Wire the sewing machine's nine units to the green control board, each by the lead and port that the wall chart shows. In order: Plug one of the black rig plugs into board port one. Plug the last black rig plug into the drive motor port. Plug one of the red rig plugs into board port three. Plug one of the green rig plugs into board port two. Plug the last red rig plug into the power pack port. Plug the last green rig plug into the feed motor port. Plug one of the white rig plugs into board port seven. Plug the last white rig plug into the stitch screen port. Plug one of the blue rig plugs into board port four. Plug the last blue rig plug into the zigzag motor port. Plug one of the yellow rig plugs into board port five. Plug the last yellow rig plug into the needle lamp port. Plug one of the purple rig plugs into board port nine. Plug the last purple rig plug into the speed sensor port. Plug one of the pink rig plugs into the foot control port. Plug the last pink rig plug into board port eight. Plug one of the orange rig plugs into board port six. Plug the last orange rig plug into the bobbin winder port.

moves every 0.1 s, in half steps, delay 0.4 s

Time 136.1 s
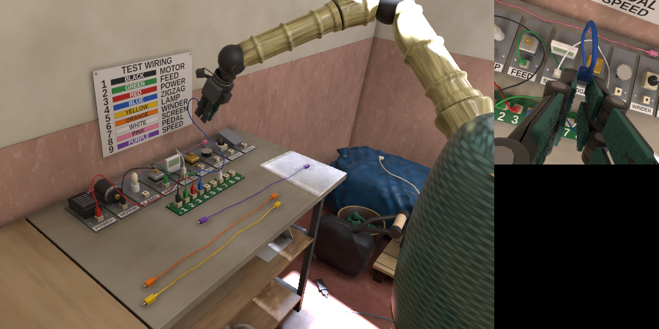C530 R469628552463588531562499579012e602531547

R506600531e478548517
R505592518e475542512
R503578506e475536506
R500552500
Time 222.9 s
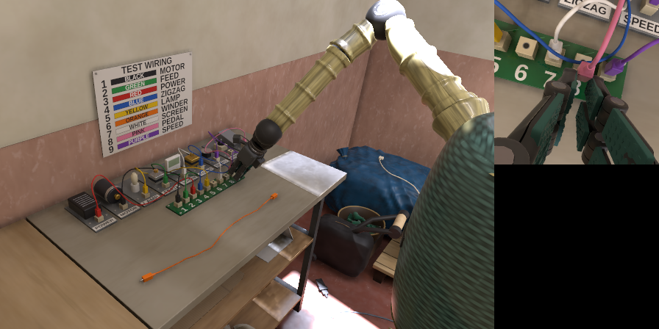C530 R499680550460586532562500578012e602543555

R498504502
R500510500
R500510500
R498510500
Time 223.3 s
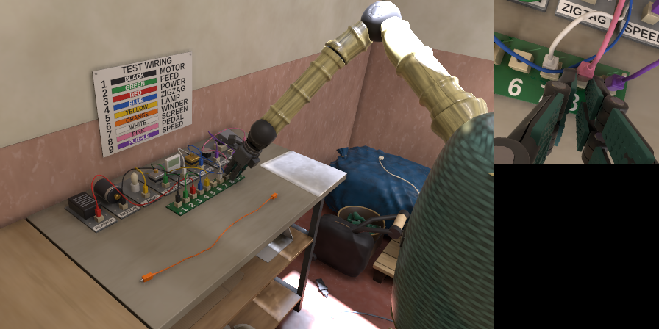C530 R496681552460586532562500578012e599545554

R498514500
R498516500
R498520500
R498522500
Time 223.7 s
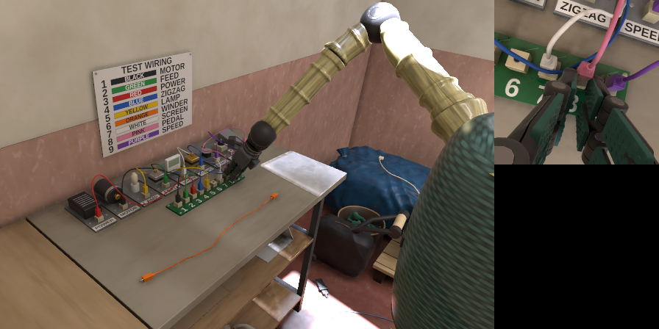C530 R496682552460586532562500578012e599546555

R498524500
R498528500
hold
hold
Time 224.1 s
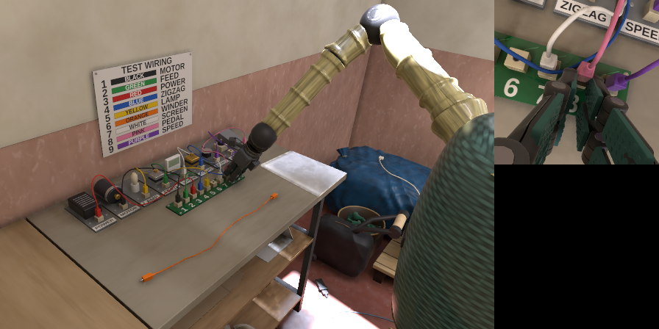C530 R496683552459585533562499578012e598547556

hold
R498508500498500498500
R498498498500500500500
R498496498
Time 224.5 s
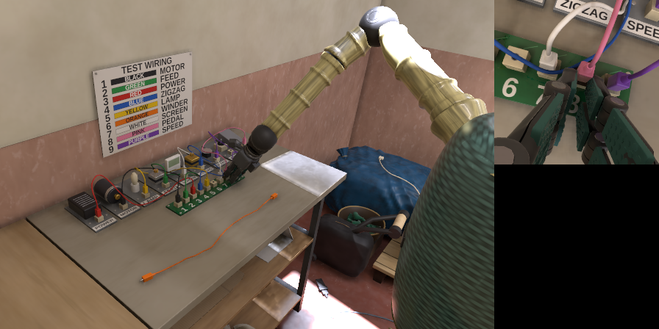C530 R496684552459585534562500578012e599549556

hold
R498496498
hold
R500500500500500500500
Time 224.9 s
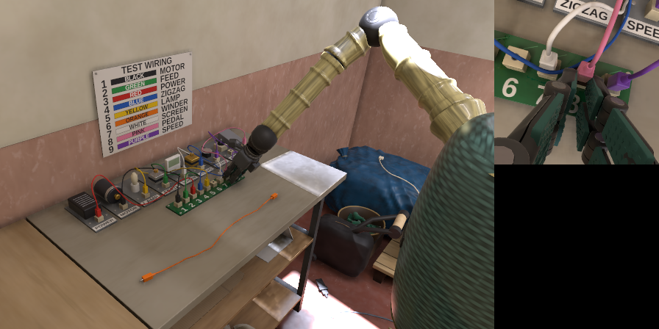C530 R495684552459585534563500578012e599549556

hold
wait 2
R500500498500500500510
R500500498500500500509
hold
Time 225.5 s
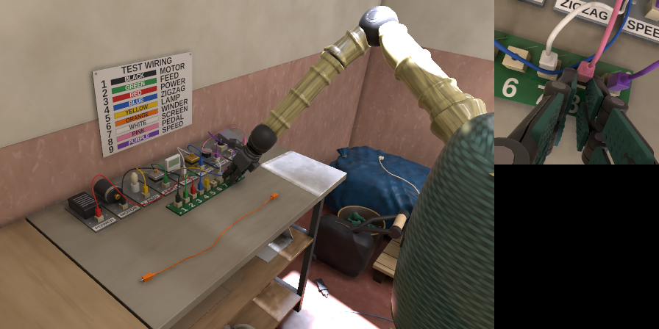C530 R495684552459585533563500578012e599549556

hold
R500498498
R505482495
R512462488
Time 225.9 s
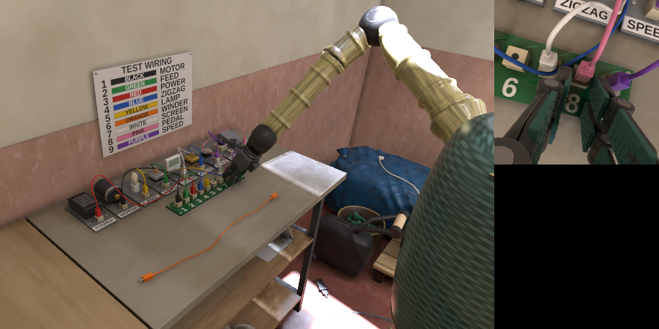C530 R496685552459585533563500578021e599549556

R521436479496502501500
R529418474492506497504
R531420475483512492500
R525432478474518490505e544448482
R517440477470520490500
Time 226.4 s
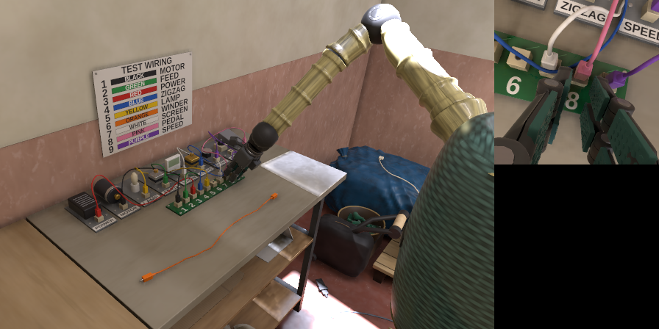C530 R497681551459585533563500578021e601546556

R510448474470520490500
R503456465470520490500
R494466456470522490500
R485474450471522492500e500516512
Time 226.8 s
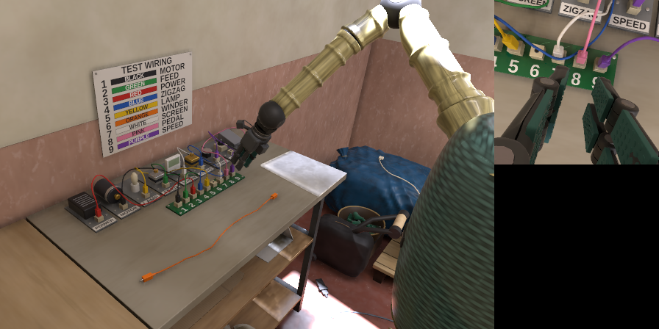C530 R503666547463589528567505574027e611533552

R478480445471522492500e490520512
R473486439473522492500e477518505
R466490434473524494500
R464492432473524494500
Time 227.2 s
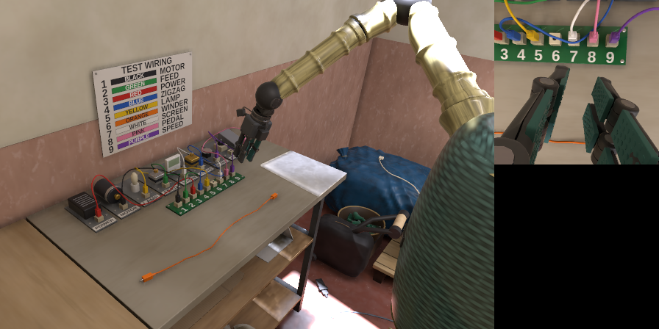C530 R504655539474596510580515558027e616531552

R462492433473524494500e464518499
R464496430473524494500e464522501
R462496431473524494500e464522501
R462494433473524494500e465520499
